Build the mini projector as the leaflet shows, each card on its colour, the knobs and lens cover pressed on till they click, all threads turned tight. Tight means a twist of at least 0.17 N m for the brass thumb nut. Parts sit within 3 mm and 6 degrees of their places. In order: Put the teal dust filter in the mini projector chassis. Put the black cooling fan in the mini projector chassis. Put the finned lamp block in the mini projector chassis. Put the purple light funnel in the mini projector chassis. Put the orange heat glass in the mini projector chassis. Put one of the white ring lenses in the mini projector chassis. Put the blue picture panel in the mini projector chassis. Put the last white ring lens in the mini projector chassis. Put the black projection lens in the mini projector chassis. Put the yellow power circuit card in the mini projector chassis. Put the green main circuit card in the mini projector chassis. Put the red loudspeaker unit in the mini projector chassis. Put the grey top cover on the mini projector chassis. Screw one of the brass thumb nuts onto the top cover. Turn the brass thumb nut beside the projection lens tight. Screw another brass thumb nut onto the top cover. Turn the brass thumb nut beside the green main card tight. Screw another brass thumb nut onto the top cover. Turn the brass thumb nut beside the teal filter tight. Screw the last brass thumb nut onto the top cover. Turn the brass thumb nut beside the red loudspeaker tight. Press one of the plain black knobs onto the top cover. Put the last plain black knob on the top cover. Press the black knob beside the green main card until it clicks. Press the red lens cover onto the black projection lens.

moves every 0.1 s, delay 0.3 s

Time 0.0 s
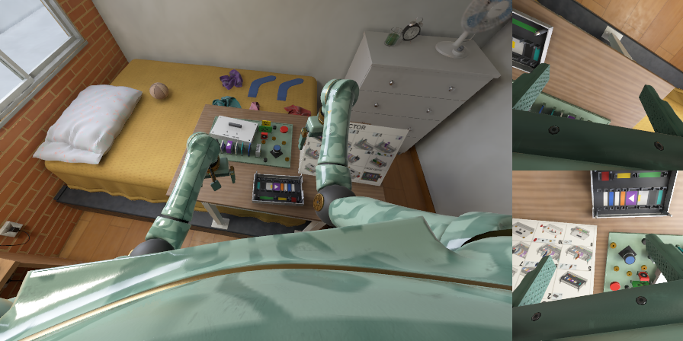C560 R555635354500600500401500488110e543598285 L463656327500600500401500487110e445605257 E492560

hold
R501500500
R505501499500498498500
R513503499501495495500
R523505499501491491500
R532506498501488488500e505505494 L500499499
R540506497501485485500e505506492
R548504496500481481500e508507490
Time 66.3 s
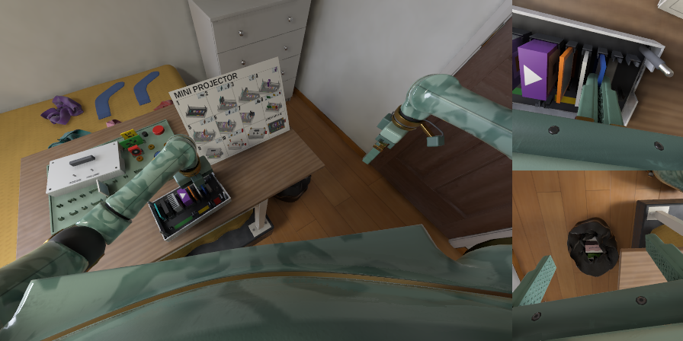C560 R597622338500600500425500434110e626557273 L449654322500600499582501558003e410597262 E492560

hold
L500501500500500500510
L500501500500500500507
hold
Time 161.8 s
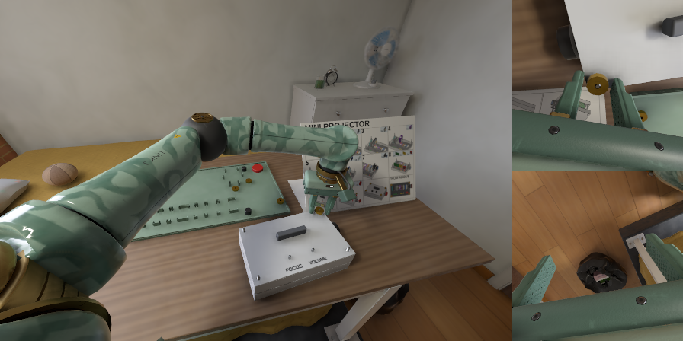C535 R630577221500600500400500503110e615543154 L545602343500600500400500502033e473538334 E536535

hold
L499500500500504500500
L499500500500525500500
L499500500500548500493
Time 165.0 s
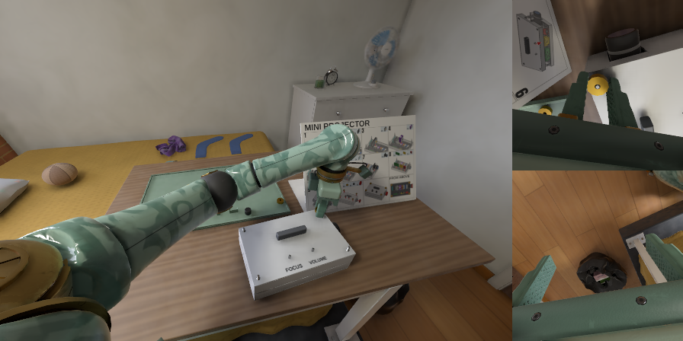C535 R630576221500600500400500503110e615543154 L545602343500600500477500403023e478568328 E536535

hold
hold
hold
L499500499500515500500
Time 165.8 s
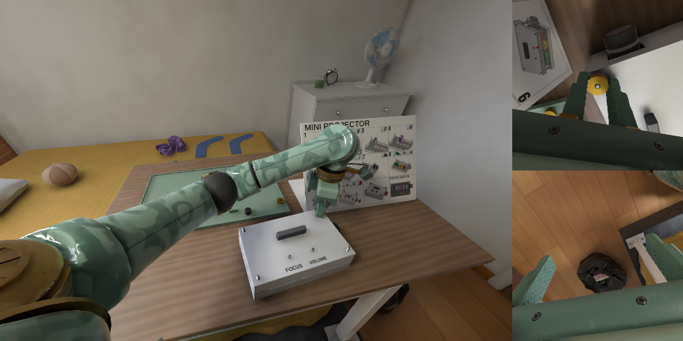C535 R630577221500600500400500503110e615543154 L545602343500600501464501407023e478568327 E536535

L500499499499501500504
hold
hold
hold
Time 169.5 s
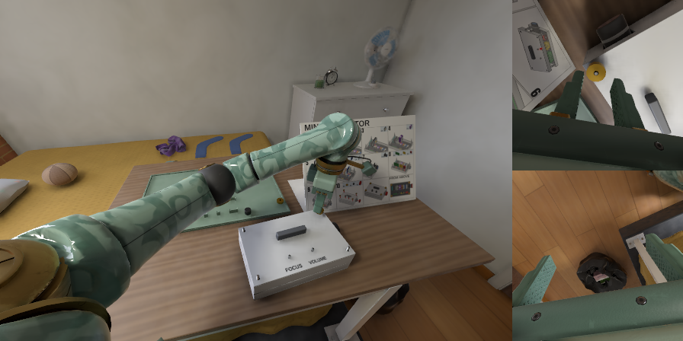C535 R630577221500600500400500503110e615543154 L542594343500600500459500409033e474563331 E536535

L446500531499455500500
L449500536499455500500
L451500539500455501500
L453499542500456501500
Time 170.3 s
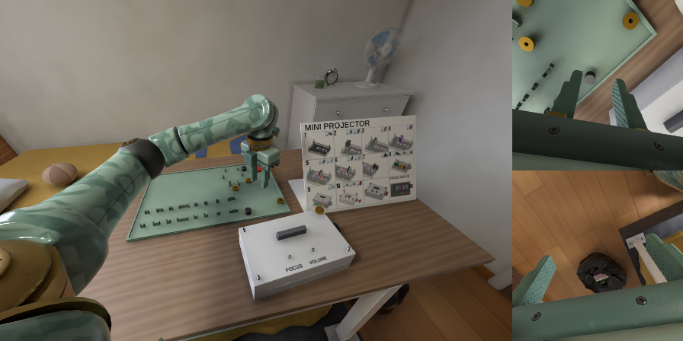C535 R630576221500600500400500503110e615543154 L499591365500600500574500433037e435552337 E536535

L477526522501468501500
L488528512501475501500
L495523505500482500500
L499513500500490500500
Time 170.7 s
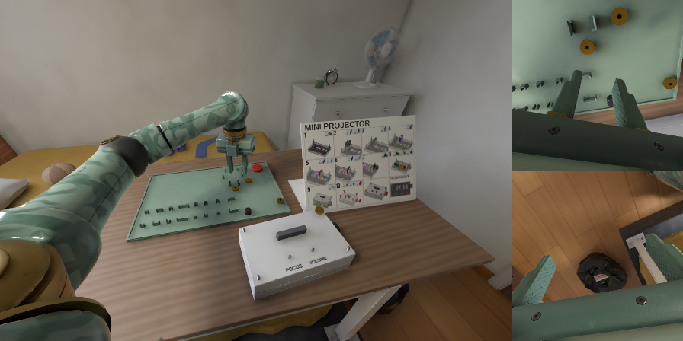C535 R630576221500600500400500503110e615543154 L483594381500600499599500486037e428551335 E536535

hold
hold
L500499500
L500501500
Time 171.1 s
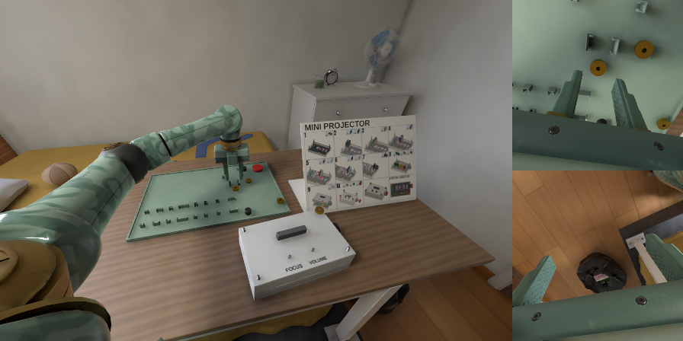C535 R630576221500600500400500503110e615543154 L479604385500600499599500514037e428554335 E536535

L500508499
L501516499
L501522499
L500523499
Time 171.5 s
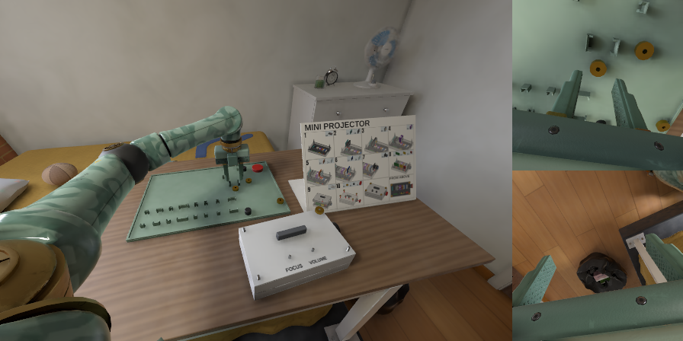C535 R630576221500600500400500503110e615543154 L479605385500600500599500514037e428554335 E536535

L500520499
L500514499
L500507499
L499502500
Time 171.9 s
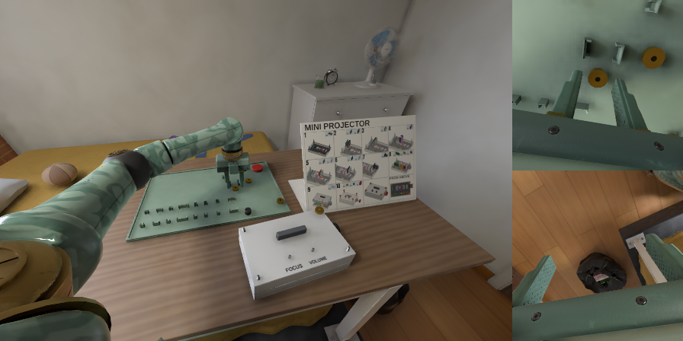C535 R630576221500600500400500503110e615543154 L480613384500600499599500514037e428558334 E536535

hold
L500500500500500500462
hold
hold
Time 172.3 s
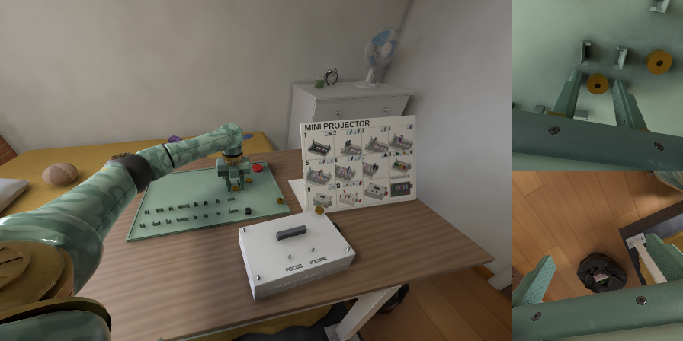C535 R630576221500600500400500503110e615543154 L480617384500600500599500514037e428560334 E536535

hold
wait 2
L499486499
L500472497500496500500
L502459488500481500500
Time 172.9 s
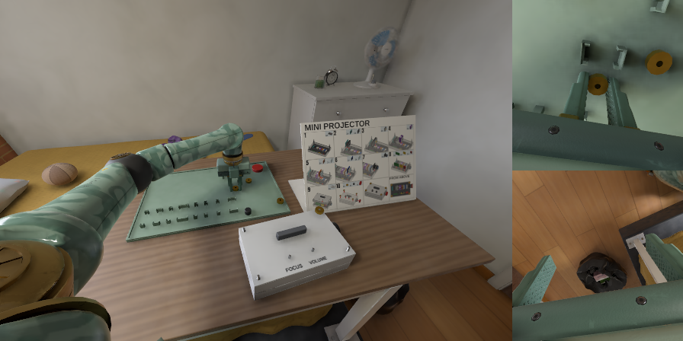C535 R630576221500600500400500503110e615543154 L480617384500600500599500514022e429560334 E536535

L505454477500465500500
L509458461500455500500
L512466448499451501500
L514477439498449501500
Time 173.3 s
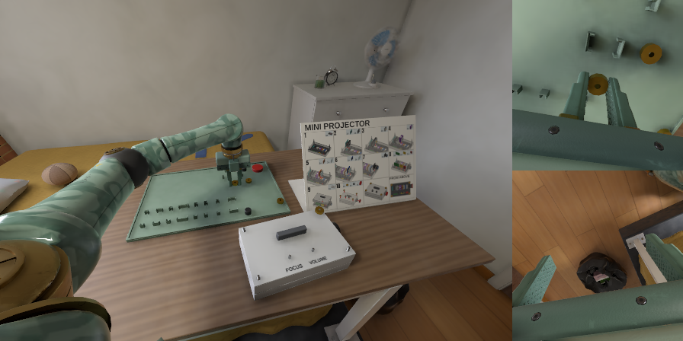C535 R630576221500600500400500503110e615543154 L480607382500600500597500525022e427556334 E536535

L515485435498448500500
L515492433499449500500
L515495433499449500500
L516498433499448500500
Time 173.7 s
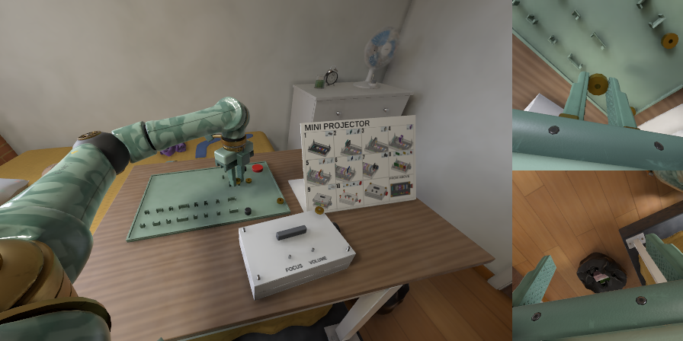C535 R630577221500600500400500503110e615543154 L485592363500600501559499580022e420546333 E536535

L516499433499449500500
L515500433499449499500
L515500435499450499500
L513500441499455500500
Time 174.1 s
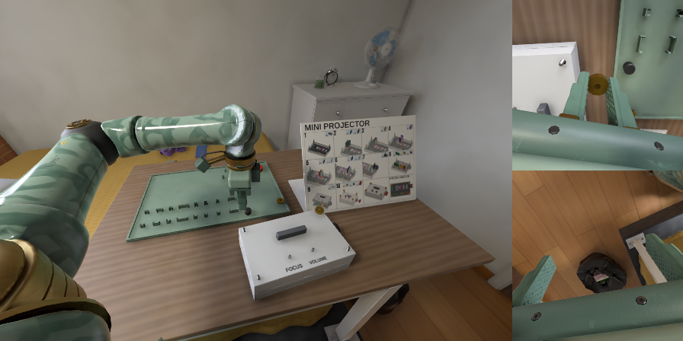C535 R630577221500600500400500503110e615543154 L491590336500600501489499599022e419540333 E536535

L512500449499461500500
L509500460499470499500
L506500470499478499500
L503499483499488500500
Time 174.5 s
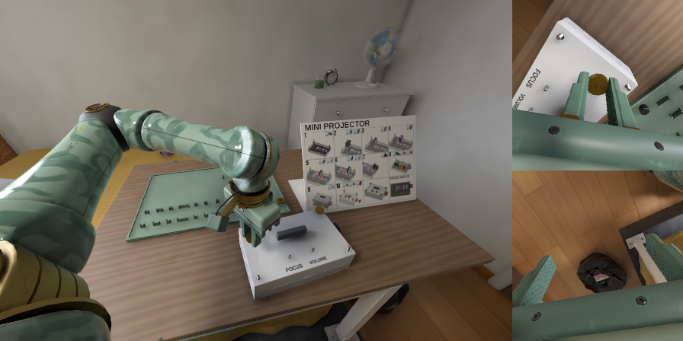C535 R630576221500600500400500503110e615543154 L497590310500600501428499569022e430533336 E536535

hold
L501500499499499500500
L500500500
L500501500
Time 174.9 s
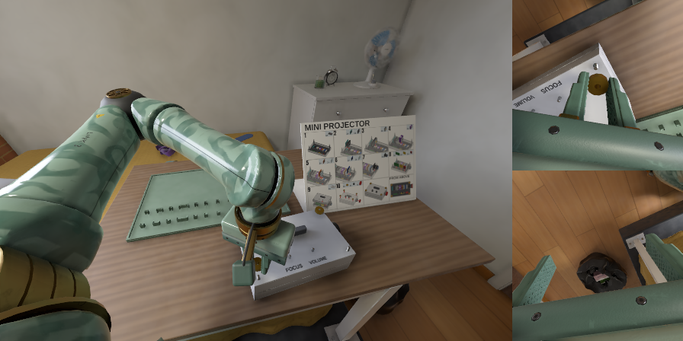C535 R630577221500600500400500503110e615543154 L500590297500600501409499542022e440528337 E536535

L500508499
L500515498
L500517498
L500514499500499499500
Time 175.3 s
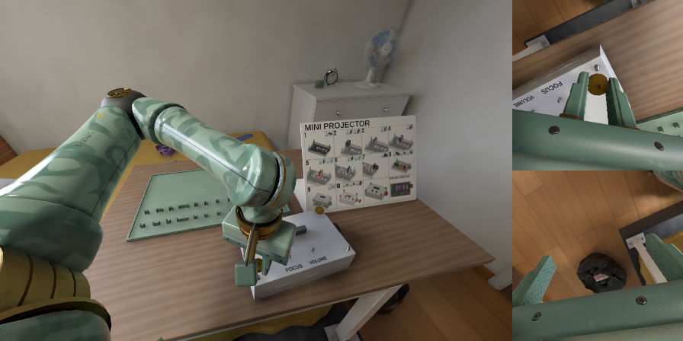C535 R630576221500600500400500503110e615543154 L500590297500600500409500541022e440528337 E536535

L500509500500493499500
L500505500500485500500
L500504501500481500500
L500503501500481500500
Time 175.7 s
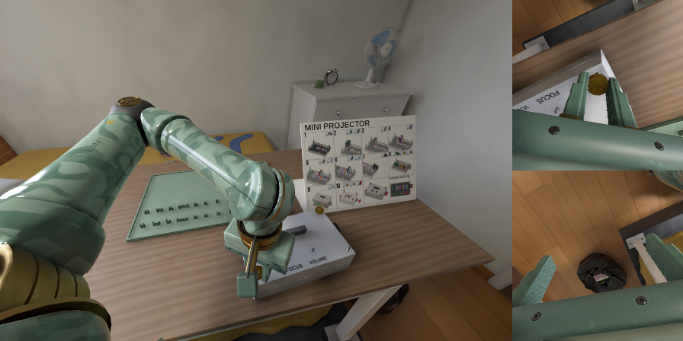C535 R630577221500600500400500503110e615543154 L500597297500600500409500540022e441533338 E536535

L500503500500481500500
L500503499500482500500
L500502499500489500500
L500501500500496500500
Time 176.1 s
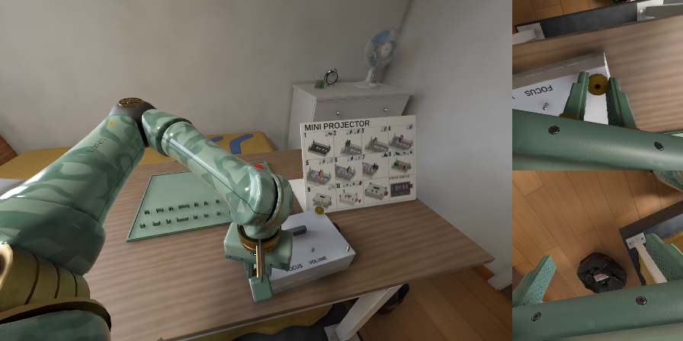C535 R630577221500600500400500503110e615543154 L500599297500600499402500517022e442532338 E536535

L500500500
hold
hold
L500503499
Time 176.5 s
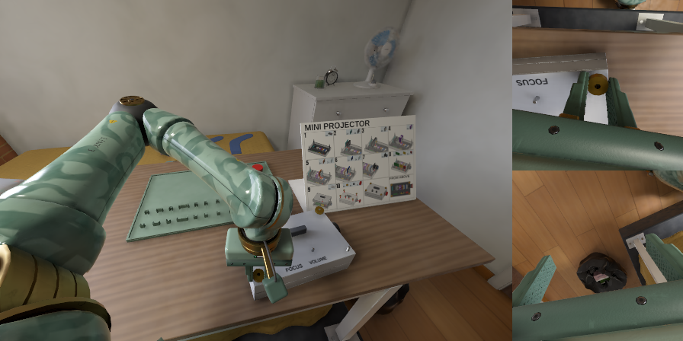C535 R630576221500600500400500503110e615543154 L500600297500600499400500500022e442532338 E536535

L500506499500504499500
L500505500500525499500
L500504500500547500500
L500504500500559500500
L500504500500563500500
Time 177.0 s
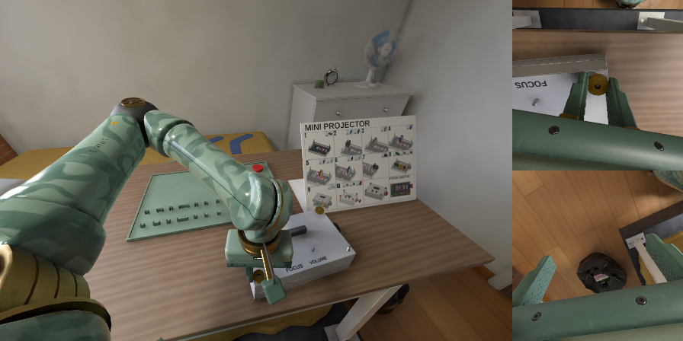C535 R630576221500600500400500503110e616543154 L500601297501600500400501506022e442532338 E536535

L499504500500563500500
L499504500500562500500e498519500
L499504500500562500500e498520500
L500504500500563499500
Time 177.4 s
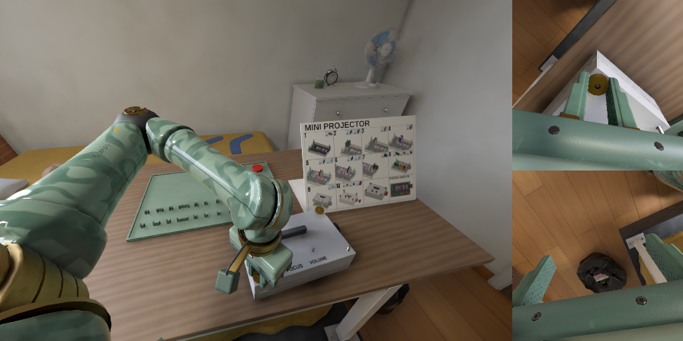C535 R630577221500600500400500503110e615543154 L500601297500600500438500578022e442537338 E536535

L500504500500563500500
L500504500500562500500
L500504500500562500500
L500504500500563499500e498520498
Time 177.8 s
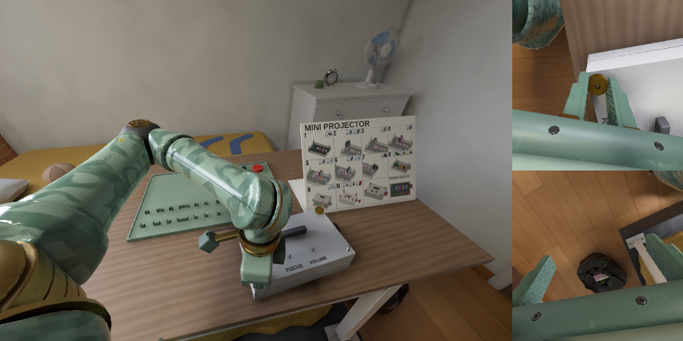C535 R630577221500600500400500503110e616543154 L501601297500600500522500598022e441543338 E536535

L500504501500563499500e499521497
L500504501500562500500e499519498
L500503501500563500500e500519497
L500503500500563499500
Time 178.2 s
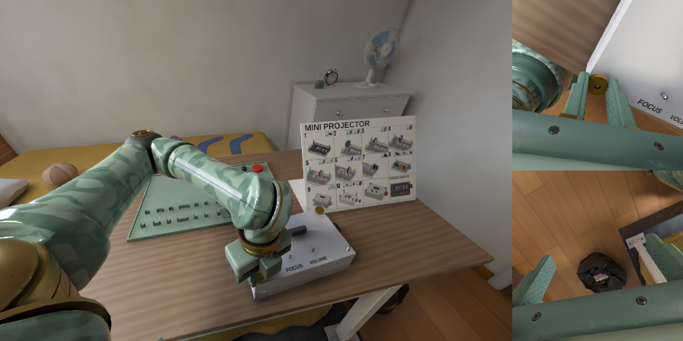C535 R630577221500600500400500503110e615543154 L500601297500600500590500544022e441549338 E536535

L500503500500562499500
L500503500500562499500
L500503500500563499500e501522494
L500503500500563499500
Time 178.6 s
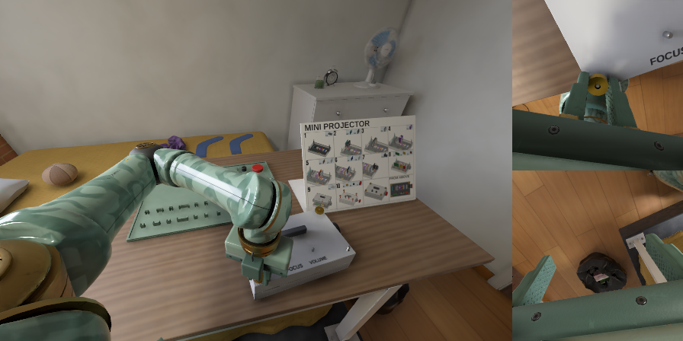C535 R630577221500600500400500503110e615543154 L500601297500600500590500457022e441556337 E536535

L500503500500563499500
L500503500500562499500e502522492
L500503500500563500500e502518494
L500503500500559499500e501511495
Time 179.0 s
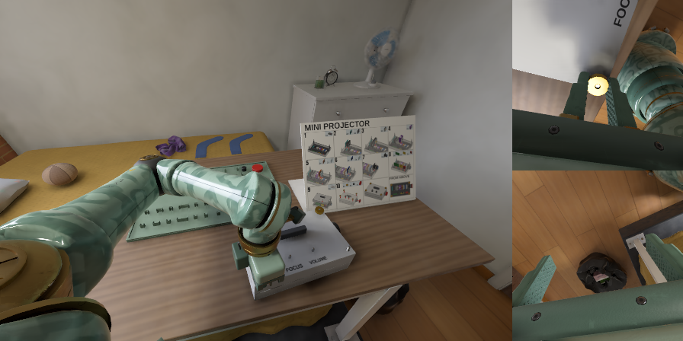C535 R630577221500600500400500503110e615543154 L500601297500600500523500403022e441562336 E536535

L500503500500537499500
L500503500500515500500
hold
hold
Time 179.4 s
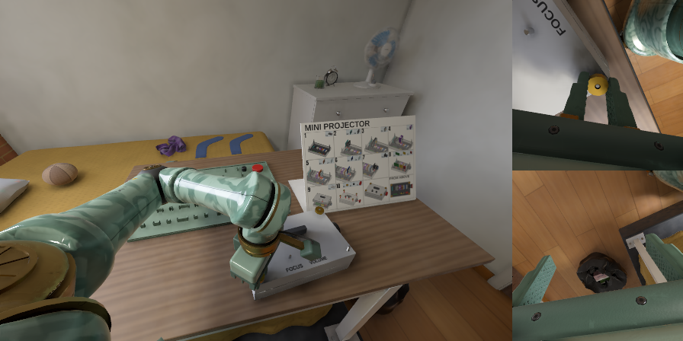C535 R630577221500600500400500503110e616543154 L500601297500600500443500418022e442568334 E536535

L500502500500475500511
L500500500500450500500
L500498500500439500500
L499498500500439500500
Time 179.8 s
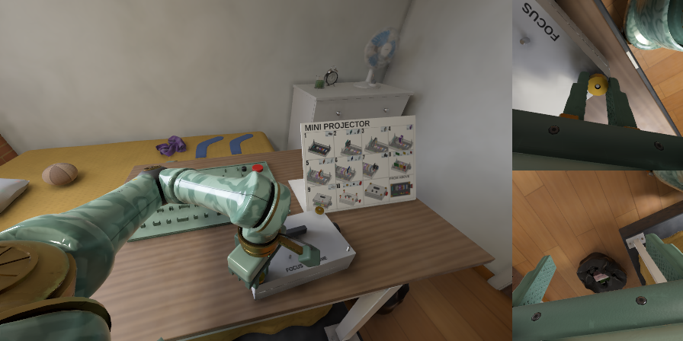C535 R630577221500600500400500503110e616543154 L500601297500600500441500419025e442568334 E536535

L499499500500439500500e498484504
L499499500500439500500
L500500499500438500500
L500500499499438500500
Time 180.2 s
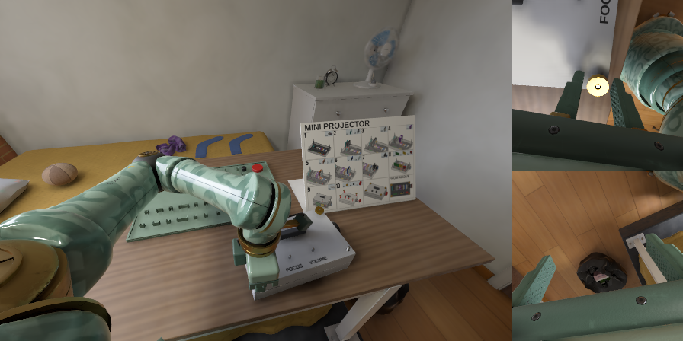C535 R630577221500600500400500503110e615543154 L500601297500600500524500403033e441560336 E536535

L500499500500438500500
L499499500500439500500e499486502
L500499500500439500500
L500500500499438500500
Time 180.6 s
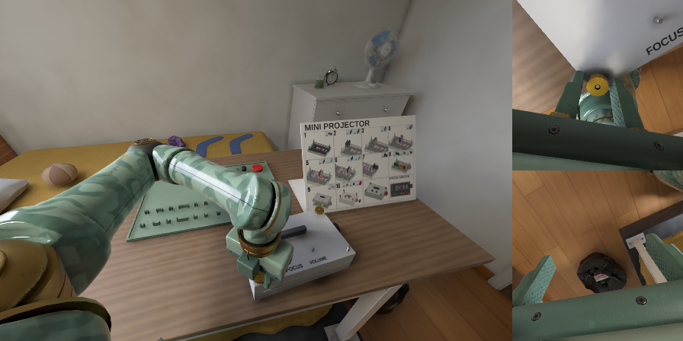C535 R630577221500600500400500503110e615543154 L500601297500600500591500458033e441553337 E536535

L500500500500438500500
L499500499500439500500
L499499499500439500500e501488500
L500499500499438500500
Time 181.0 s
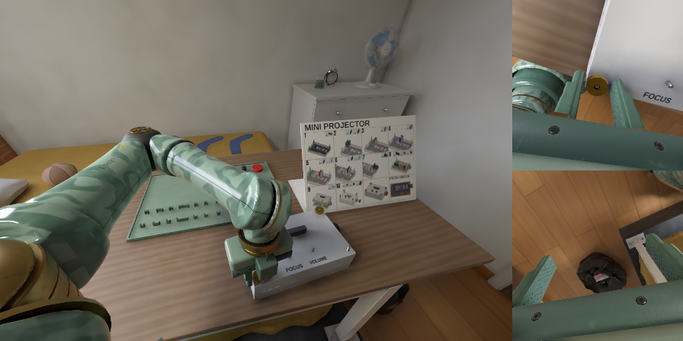C535 R630577221500600500400500503110e615543154 L500601297500600500590500544033e441547338 E536535

L500500500499438500500
L500500500500438501500
L500499500500439501500
L500499500500439500500
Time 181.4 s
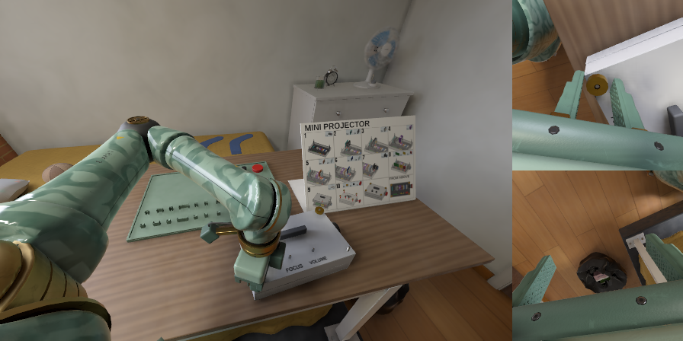C535 R630577221500600500400500503110e615543154 L500601297501600500521500598033e441541338 E536535

L499499499500439500500e500489500
L499500499500443500467
L500500500500463500500
L500499500500486500500
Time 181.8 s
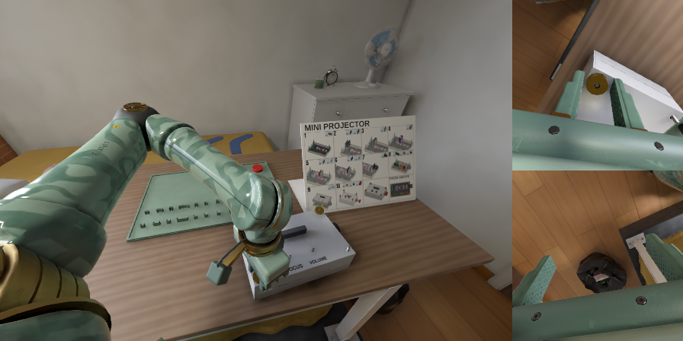C535 R630577221500600500400500503110e615543154 L500601297500600500438500578033e442535338 E536535

hold
L500499500500504500500
L500499500500525500500
L500499500500547499500
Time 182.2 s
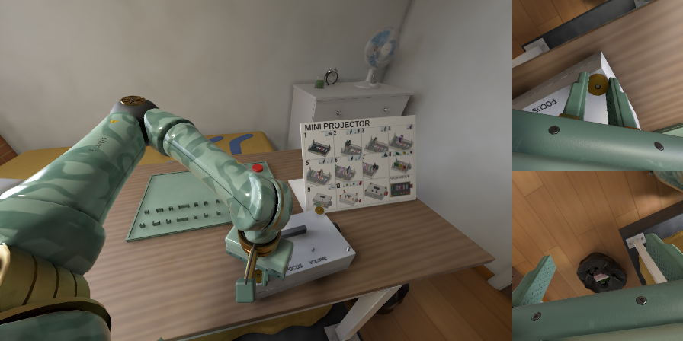C535 R630576221500600500400500503110e615543154 L500601297500600500410500544022e442532338 E536535

L500499500500559499500
L499499500500561500500
L500499500500562500500
L500499499500562500500
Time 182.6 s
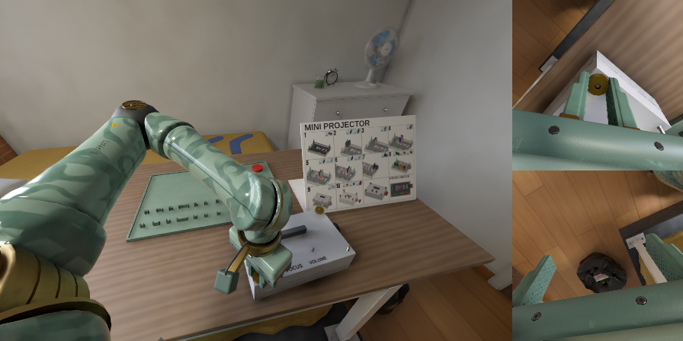C535 R630576221500600500400500503110e615543154 L500601297500600500438500579022e442534338 E536535

L500499499500562500500e497517501
L500499500500562500500
L500499500500561500500
L500499500500562500500
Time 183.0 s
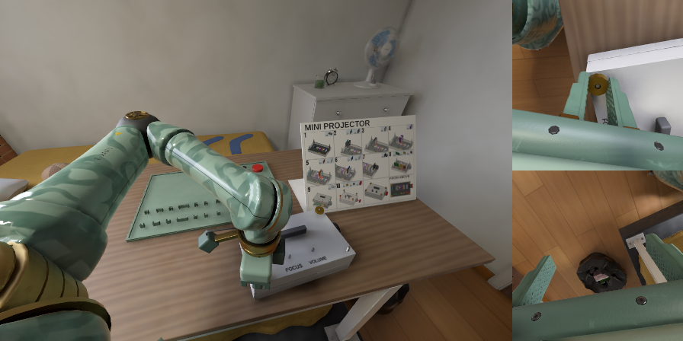C535 R630576221500600500400500503110e615543154 L500601297500600500523500597022e441539338 E536535

L500499500500562499500
L500499500500562499500
L500499500500561500500
L500499500500562500500e501518498
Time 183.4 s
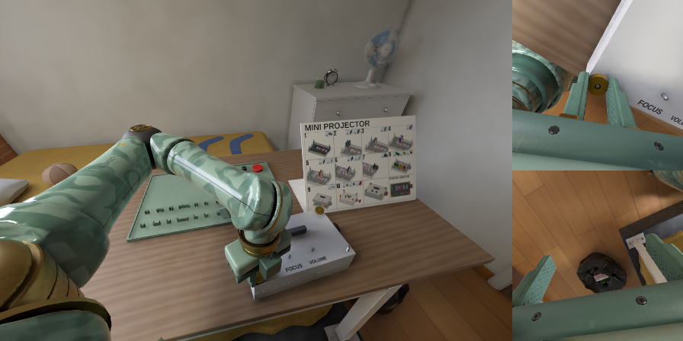C535 R630577221500600500400500503110e615543154 L500601297500600500590500543022e441546338 E536535

L501499500500562499500
L501499500500562499500
L501499500500562499500
L501499500500562499500
